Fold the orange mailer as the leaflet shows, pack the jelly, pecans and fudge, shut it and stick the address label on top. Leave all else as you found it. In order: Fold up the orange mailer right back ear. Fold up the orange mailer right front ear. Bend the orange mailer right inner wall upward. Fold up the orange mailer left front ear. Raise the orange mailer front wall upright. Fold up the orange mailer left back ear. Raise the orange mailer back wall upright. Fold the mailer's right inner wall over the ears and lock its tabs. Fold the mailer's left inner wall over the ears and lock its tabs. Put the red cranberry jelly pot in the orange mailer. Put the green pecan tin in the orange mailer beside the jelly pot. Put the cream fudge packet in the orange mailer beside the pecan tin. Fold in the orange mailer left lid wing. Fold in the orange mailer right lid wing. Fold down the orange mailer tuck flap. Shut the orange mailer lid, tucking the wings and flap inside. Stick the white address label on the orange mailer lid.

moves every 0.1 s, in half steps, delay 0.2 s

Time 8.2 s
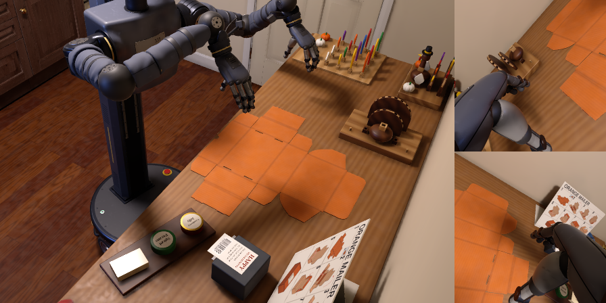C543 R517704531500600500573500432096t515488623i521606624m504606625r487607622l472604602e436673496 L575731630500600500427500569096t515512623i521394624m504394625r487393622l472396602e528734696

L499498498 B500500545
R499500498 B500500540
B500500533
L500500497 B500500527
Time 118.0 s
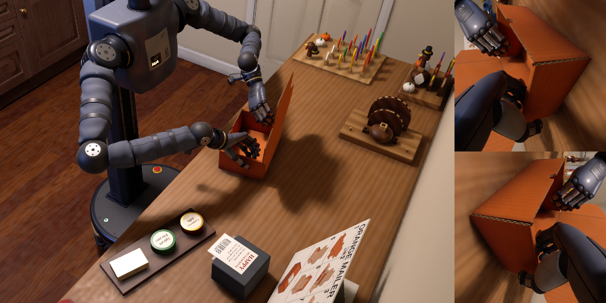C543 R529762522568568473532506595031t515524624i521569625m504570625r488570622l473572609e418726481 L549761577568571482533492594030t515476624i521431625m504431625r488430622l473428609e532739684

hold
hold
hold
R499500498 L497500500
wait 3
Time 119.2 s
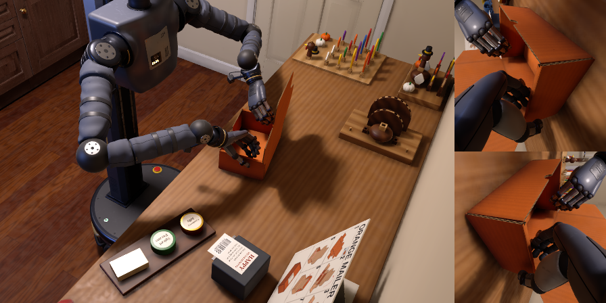C543 R529759522568568473532506595031t515524624i521569625m504570625r488570622l473572609e418724481 L549759576568571482533492594030t515476624i521431625m504431625r488430622l473428609e532738684

R500452500e502458499 L498452501e502458499
R500458500e502460499 L500460500e500460500
R500462500e501462502 L500462500e500462500
R500462500e501462502 L501462502e498462501
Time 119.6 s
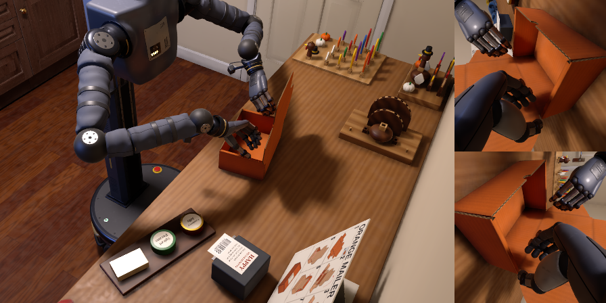C543 R529749522568568473532506595031t515524624i521569625m504570625r488570622l473572609e418715480 L548748577568571482533492594030t515476624i521431625m504431625r488430622l473428609e532728684

R500464500e501462502 L500464500e498462501
R500460500e500460500 L500460500e500460500
R500460500e500460500 L500460500e500460500
R500460500e500460500 L500460500e500460500
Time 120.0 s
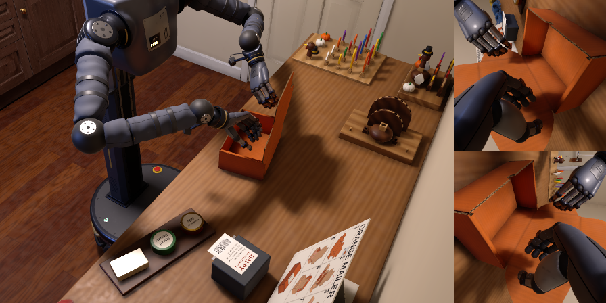C543 R529740522568568473532506595031t515524624i521569625m504570625r488570622l473572609e418706481 L549740577568571482533492594030t515476624i521431625m504431625r488430622l473428609e532720684

R500466500e500462500 L500466500e498462501
R500478500e500468503 L500478500e495468504
L500492500
hold
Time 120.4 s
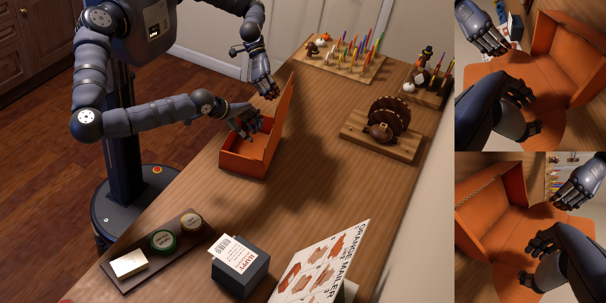C543 R529732522568568473532506595031t515524624i521569625m504570625r488570622l473572609e418697480 L549731577568571482533492594030t515476624i521431625m504431625r488430622l473428609e532711684

R500500500
hold
hold
R498498501
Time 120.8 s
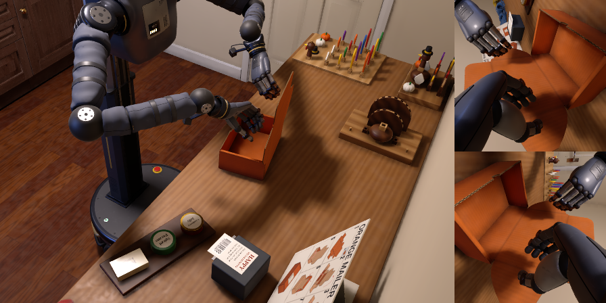C543 R529732522568568473532506595031t515524624i521569625m504570625r488570622l473572609e418696481 L549731577568571482533492594030t515476624i521431625m504431625r488430622l473428609e532709684

Rt500496502i501506502m500503501r500498499
Rt500484502i501516502m500512502r500485492l501495499
Rt500472501i502528501m501525502r502471472l504478487
Rt500470497i502527498m502530499r502474457l507466466
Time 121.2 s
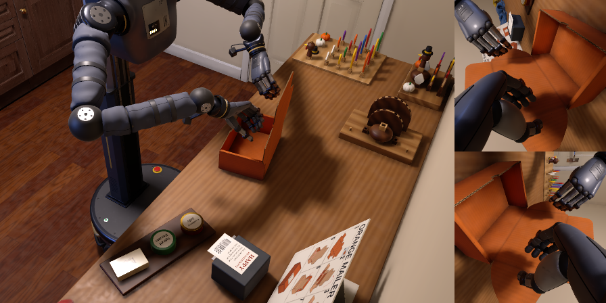C543 R529732522568568473532506595041t515519626i521576627m504574626r488566620l473571609e418696481 L549731577568571482533492594030t515476624i521431625m504431625r488430622l473428609e532709684

Rt500479496m502525498r502486456l505475456
Rt500490497i501509497l501491465
Rl500500486
Rr500501496l501500497
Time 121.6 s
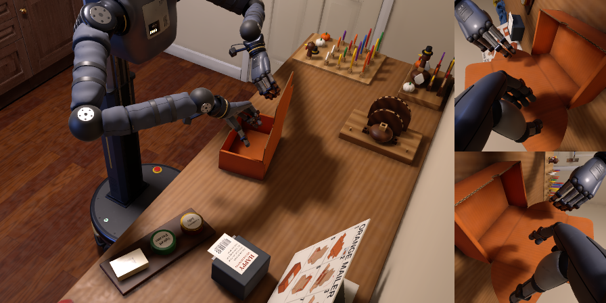C543 R529732522568568473532506595096t515490623i523602625m506604626r490539573l479537570e418696481 L549731577568571482533492594030t515476624i521431625m504431625r488430622l473428609e532709684

Rl501500498
Rl500501497
hold
hold
hold
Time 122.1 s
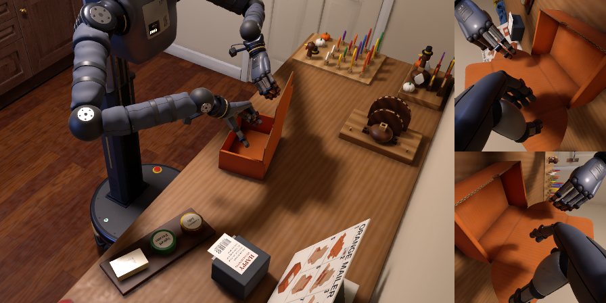C543 R529732522568568473532506595096t515488623i524606624m506607625r490540566l479539560e418696481 L549731577568571482533492594030t515476624i521431625m504431625r488430622l473428609e532709684

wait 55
R499500498t500502501i500499501m500499500 L498500501498500501500
R486500493t500510502i500490502m500491500 L496500508489494509500
R473500486501502502500i500493502m500497500 L496500517480490517500
R456500472506512508500t500521503i500489502m500493501r500500498l500500498 L492502525475488521500
R442500459514520514500t500502500i500498500m500495500r500499500l501500500 L489502530474488519500
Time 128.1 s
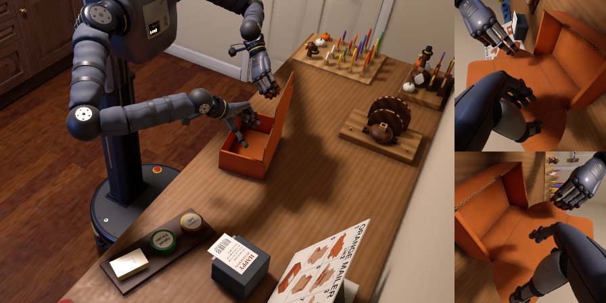C543 R527732521568568473532506595092t515493624i524600626m506602625r490540566l479539560e417695480 L548731577565573480530499595030t515476624i521431625m504431625r488430622l473428609e531709686

R443506448520524517500i500499499m500496500r500500501 L489504530474488519500
R453512441520526517500t500494499i500504499m500500499r500500501l500500501 L489504530475488521500
R462518433518526519500t500514501i500494501m500493500r500501499l500500499 L489506530475488521500
R466520432518526519500t500498500i500501500m501500500r500501500l500499500 L492506531475486521500
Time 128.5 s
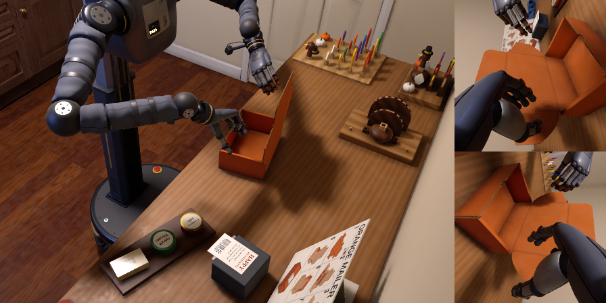C543 R515733511556578471546500589082t515499625i524595626m506597626r490540566l479539560e405691479 L546732584556578471519522596030t515476624i521431625m504431625r488430622l473428609e524709698

R466520432520526517500t500507500i500495500m500496500r500500499l500500499 L490506532475486521500
R466520432520524517500t500491499i500503499m500502500r500500501l500500501 L489506533474488519500
R465520430518524519500t500495499 L489504533476488518500
R466520429517526517500m500502500 L489504530477488519500
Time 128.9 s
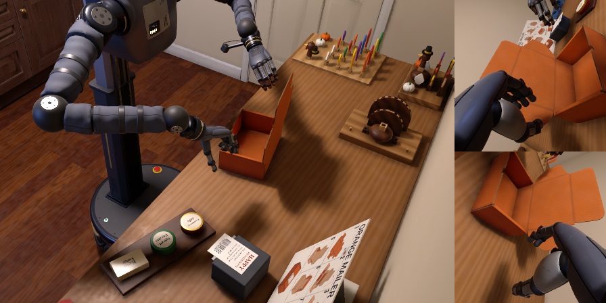C543 R507738496539589475563495578074t515504626i524593626m506594625r490541565l479539559e397687479 L543733590547579461505542591030t515476624i521431625m504431625r488430622l473428609e515708709

R468522430517526517500 L490506529475486521500
R466522432518526519500 L490508529475486521500
R466526432518526519500 L491508526475488521500
R466532435520524517500 L494506521475488521500
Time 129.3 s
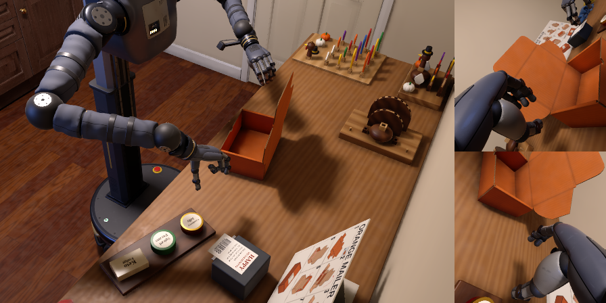C543 R498743480522596482577494563083t515498625i524596626m506596625r490541566l478539560e394686479 L540734597539577450488558581030t515476624i521431625m504431625r488430622l473428609e504708718

R465540440520524517500e504500499 L497504515475486521500
R467544445517524517500 L498504510479488518500
R474538454512520514500 L500502506486492509500
R481530471509514511500
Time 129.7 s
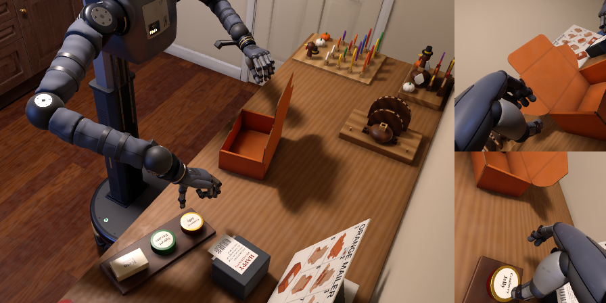C543 R490751467506600494588497547083t515498625i524596626m506596625r490541566l478539560e394686479 L539735601532572439471569566030t515476624i521431625m504431625r488430622l473428609e490714721

R491514486505508506500 L500502500500500500500
R497504497
L500500500
R500500500
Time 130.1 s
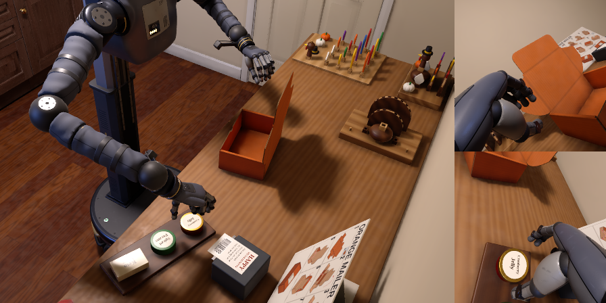C543 R486756462500600500592500538083t515498625i524596626m506596625r490541566l478539560e396688479 L539735601532571437468571563030t515476624i521431625m504431625r488430622l473428609e485717720

hold
hold
R500522503t500501500i500499500m500499500l500500499
R501546507t501510501i500495501m500494500r500500498l501500498
R501554504t500502500i500499500m500498500r500499500l501500500
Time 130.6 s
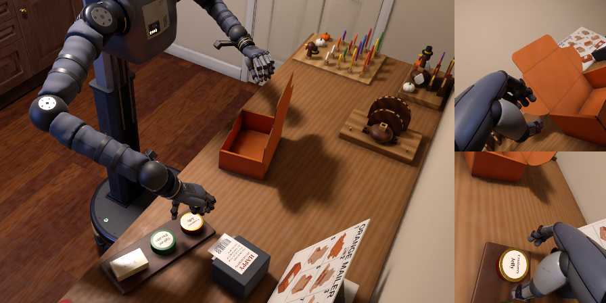C543 R487757461500600500592500538083t515498625i524596626m506596625r490541566l478539560e396688479 L539735601532571437468571563030t515476624i521431625m504431625r488430622l473428609e485717720

R501548502t500512501i500494501m500494500r500500498l501500499
R500536500t500496499i500501499m500502500r500500501l500500501
R500522500t500496499
R498510501
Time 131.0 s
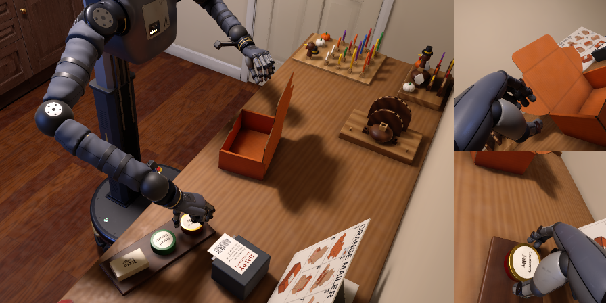C543 R487768462499600500592501538070t515506626i524591626m506591625r490540565l479539559e398692480 L539735601532571437468571563030t515476624i521431625m504431625r488430622l473428609e485717720

hold
hold
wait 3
R502498499
hold
